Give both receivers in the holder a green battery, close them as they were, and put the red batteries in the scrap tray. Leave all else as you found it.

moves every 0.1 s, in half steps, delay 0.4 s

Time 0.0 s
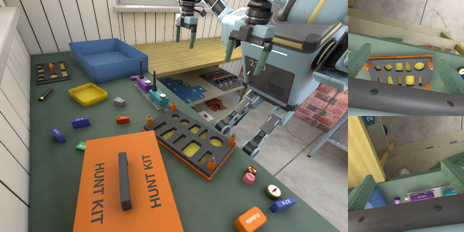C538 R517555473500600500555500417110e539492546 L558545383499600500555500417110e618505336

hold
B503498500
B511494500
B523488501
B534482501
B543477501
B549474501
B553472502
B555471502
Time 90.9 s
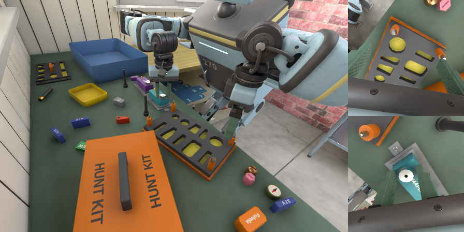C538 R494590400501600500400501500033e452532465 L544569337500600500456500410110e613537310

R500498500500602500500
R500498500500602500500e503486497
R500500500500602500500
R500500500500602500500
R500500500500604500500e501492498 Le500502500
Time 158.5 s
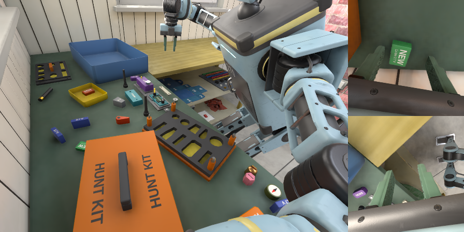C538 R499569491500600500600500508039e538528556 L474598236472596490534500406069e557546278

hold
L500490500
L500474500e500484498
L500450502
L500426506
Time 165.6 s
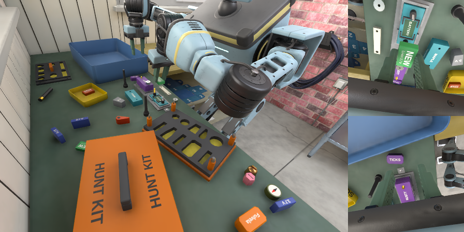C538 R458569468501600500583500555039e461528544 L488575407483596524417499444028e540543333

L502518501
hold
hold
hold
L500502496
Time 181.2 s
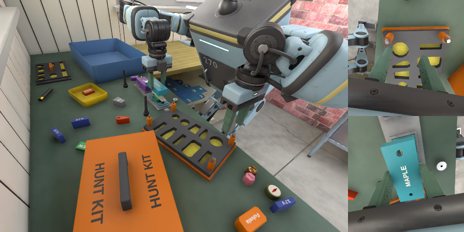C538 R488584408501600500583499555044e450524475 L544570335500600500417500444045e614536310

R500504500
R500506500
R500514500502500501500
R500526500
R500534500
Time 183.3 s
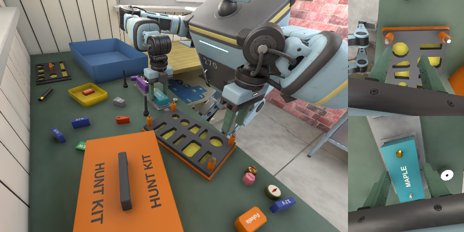C538 R489594408501600501583499555055e450530473 L544570335500600500417500444045e613537310

R524464504500454500500e508474492
R537478506500432500500
R545494507500420500500
R547504508500416500500
R545510507500416500500
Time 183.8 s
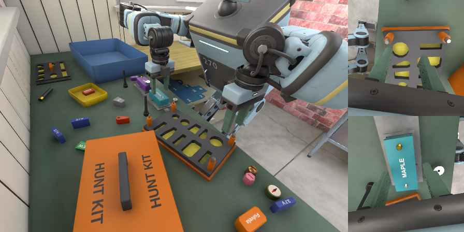C538 R492586408501600501572499570055e450525473 L544570335500600500417500444045e613537310

R543518506500416500500e506514476
R535526505500420500500e508512477
R526534505501430498500
R516534503501448498500
R508530501500470500500
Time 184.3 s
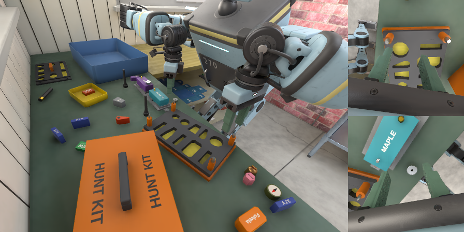C538 R504587410500600501500499600055e452528467 L544570335500600500417500444045e614537310

R504518502500488500500
hold
R500502500
hold
hold
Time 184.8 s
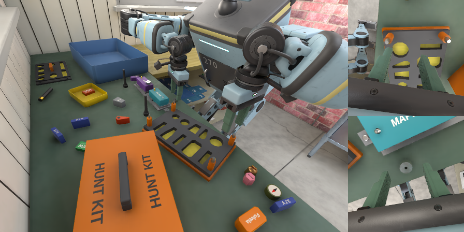C538 R508595411500600501460499592055e453533464 L544570335500600500417500444045e614536310

R498510499500500500482 Le494508499
R498520499
R498522499
R499520497
R500518500
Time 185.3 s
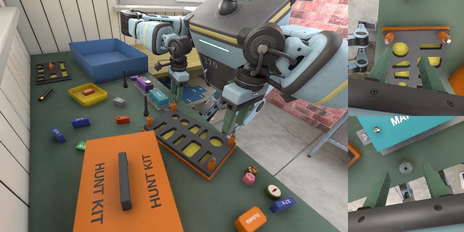C538 R508596411501600501460499592047e453534464 L544570335500600500417500444045e613537310

R500510500
hold
hold
hold
R500500500500500500463
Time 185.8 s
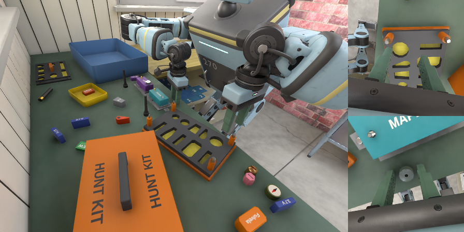C538 R508601411501600501460499592037e453537463 L544570335500600500417500444045e613538310

hold
hold
hold
R500492500
R500480500500496500500
R498466499500480500500
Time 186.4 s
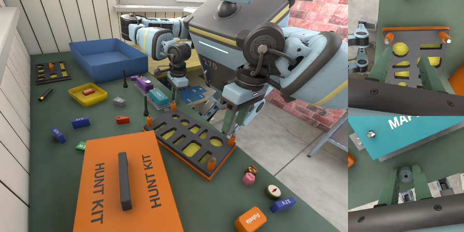C538 R508601411501600501460499592022e453537463 L544570335500600500417500444045e613538310

R496454498500452500500
R494450495500430500500
R490452493500420500500e499472506
R487456490500416500500e500478504
R481460485500414500500e501484503
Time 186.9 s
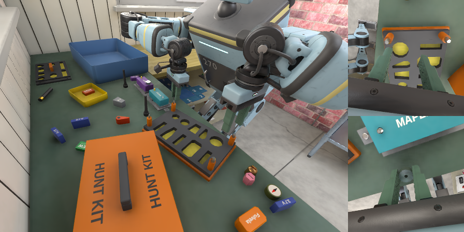C538 R508594411500600501444499583022e453534464 L544570335500600500417500444045e613538310

R474468480501414498500e498496505
R469476475501414498500e500502500
R466486474500418500500e501502498
R466494474500428500500
R471498476498446499500
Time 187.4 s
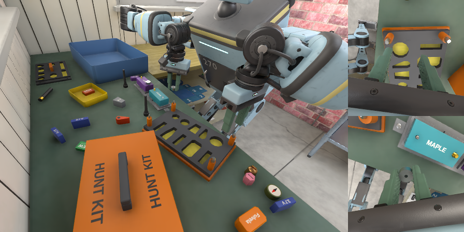C538 R503582407500600501402500518022e453529465 L544570335500600500417500444045e613537310

R478506481500470500500
R485506489499488502500
R495504496
hold
hold
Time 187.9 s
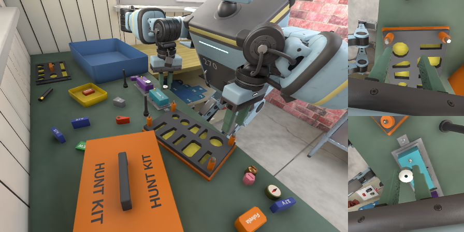C538 R494581401501600501408501462022e453531464 L544570335500600500417500444045e613537310

R500512500500496500504
R500524500
R499526502500498500500
R499522502
R500520500
R501520498
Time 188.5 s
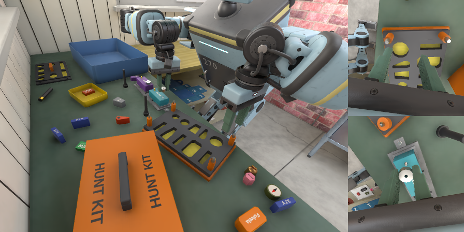C538 R494583400500600501409500459022e453533464 L544570335500600500417500444045e613537310

R501514498
R500508500500506500500
R500506500500542500500e499496502
R500504500501582498500
R500504500500600500500
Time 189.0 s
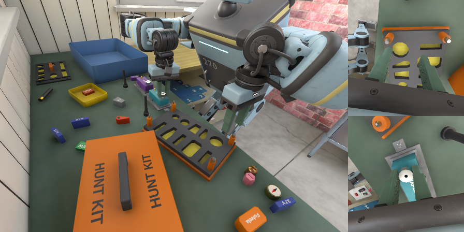C538 R494589400500600501409500459022e452536464 L544570335500600500417500444045e613537310

R500504500500604500500e499496502
R500504500500604500500
R500504500500604500500
R500504500500602500500e499496502
R500504500500602500500
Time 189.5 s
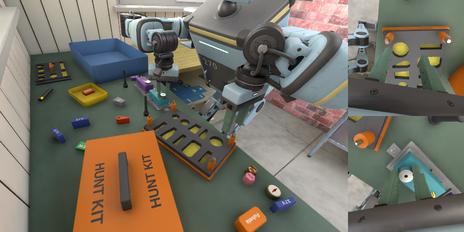C538 R494589400500600500402500518022e452535465 L544570335500600500417500444045e613537310

R500504500500604500500
R500504500500604500500e499496502
R500504500500604500500
R500504500500604500500e500494500
R501504498500604500500
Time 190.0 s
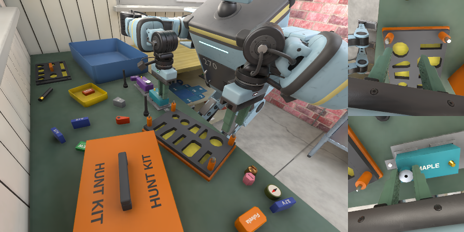C538 R494589400500600500459500591022e452534465 L544570335500600500417500444045e613537310

R501504498500604500500
R501504498500602500500e503490497
R501504498500602500500
R501504498500604500500
R501504498500604500500
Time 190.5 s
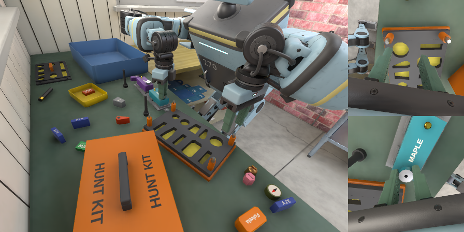C538 R494589400500600501553499585022e452533465 L544570335500600500417500444045e613538310

R501504498500602500500e500494500
R500506500500602500500
R500504500500604500500
R501504498500604500500e503488497
R499504497500602500500 Le500498500
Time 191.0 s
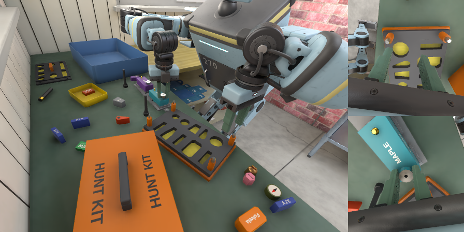C538 R494590400500600501600500503022e453530465 L544570335500600500417500444045e613537310

R498504499500602500500
R500504500500602500500e499494502
R500504500499602502500
R500504500499602502500
R500504500500602500500e503488499
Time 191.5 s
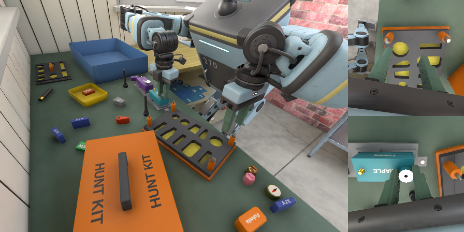C538 R494590400501600501559500419022e453529465 L544570335500600500417500444045e613537310

R500504500500604500500
R500504500500596500500
R500504500500558500500
R500504500500520500500
hold
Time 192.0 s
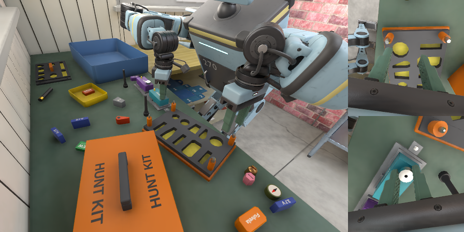C538 R494590400500600501466501406022e453525465 L544569335500600500417500444045e613537310

hold
R499504502500500500511
hold
hold
R500500500
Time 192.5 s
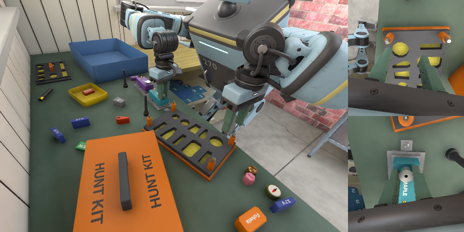C538 R494590400500600501435500424022e453525464 L544570335500600500417500444045e613537310

R500500500500492500500
R500500500501456498500e500500500
R500500500501418498500
R500500500500400500500
R500500500500396500500e497510501
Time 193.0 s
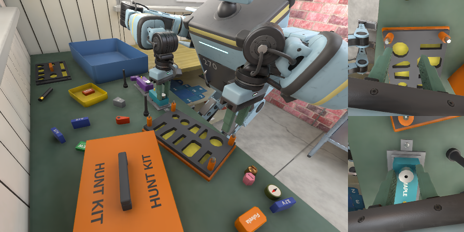C538 R494590400500600501435500424033e453525465 L544570335500600500417500444045e613537310

R500498500500398500500
R500500500500398500500
R500500500500396500500e501502498
R500500500500396500500
R500500500500398500500
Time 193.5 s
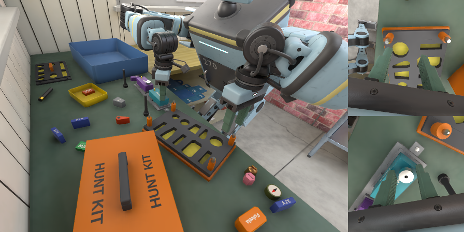C538 R494590400500600501511501401033e453528465 L544570335500600500417500444045e613538310

R500502500500398500500
R500500500500398500500e501502498
R500500500500398500500
R500500500500396500500
R500500500502396501500
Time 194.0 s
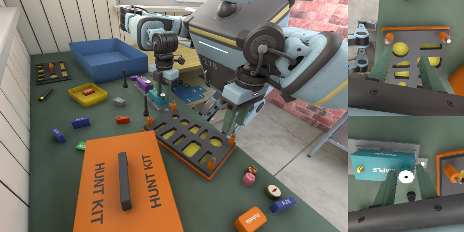C538 R494590400500600500588500453033e453530465 L544570335500600500417500444045e613537310

R498500499500398500500e500502500
R500500500500398500500
R500500500500398500500
R500500500500396500500
R500500500500396500500e500502500
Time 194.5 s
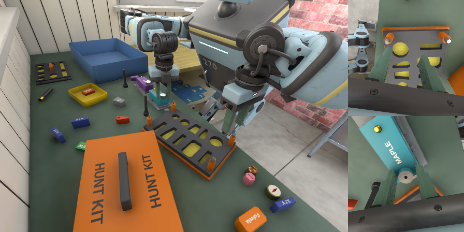C538 R494590400500600500588500548033e452532465 L544570335500600500417500444045e613537310

R500500500500398500500
R500500500500398500500
R500500500500398500500e501504498
R500500500500398500500
R500500500500396500500
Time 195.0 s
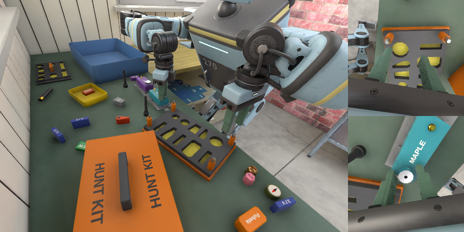C538 R494590400500600500509500600033e452533465 L544570335500600500417500444045e613537310

R500500500500396500500e500502500
R500500500500398500500
R500500500500398500500
R500500500500398500500
R500500500500398500500e501500498
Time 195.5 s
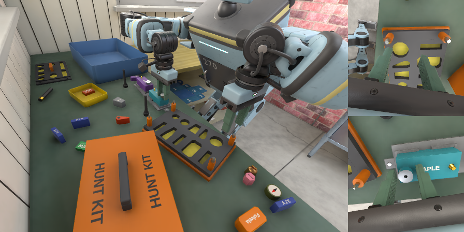C538 R494590400501600500422500563033e452535465 L544570335500600500417500444045e613537310

R500500500500404500500
R500500500500440500500
R500500500500480500500
hold
hold
